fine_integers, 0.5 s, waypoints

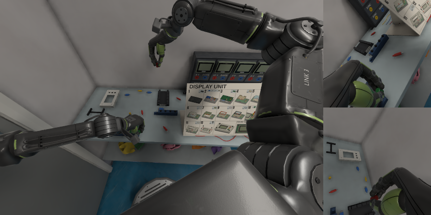R 542 -221 343, 0 1 -100, 92 38 1, 4, tips 15 37 125, 24 53 125, 6 57 126, -10 43 56, -22 42 51. L 387 -45 88, 1 -2 -100, -57 82 -2, 4, tips 15 -37 124, 23 -53 125, 6 -58 125, -10 -43 56, -22 -42 51. Base. Head -25 49. Camera 94 -34 595, 59 -27 -76, -42 -91 0
54198,-22065,34313,-17413,-26087,-187,354,1481,3664,12455,2378,5316,12475,615,5720,12555,-1015,4266,5588,-2192,4176,5111,38693,-4468,8780,9367,-29986,293,354,1454,-3688,12433,2310,-5289,12500,588,-5796,12493,-1033,-4259,5625,-2177,-4153,5133,0,0,0,-4359,8636

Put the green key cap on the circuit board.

54202,-22059,34343,-17418,-26090,-194,0,1382,4812,12095,2338,5165,12418,562,4702,12099,-1059,4231,5634,-2128,4102,5198,42961,-2184,6764,4382,-31228,570,0,1360,-4767,12039,2240,-4998,12363,572,-4992,12090,-1063,-4187,5683,-2172,-4154,5046,-2,1,2,-4338,8631
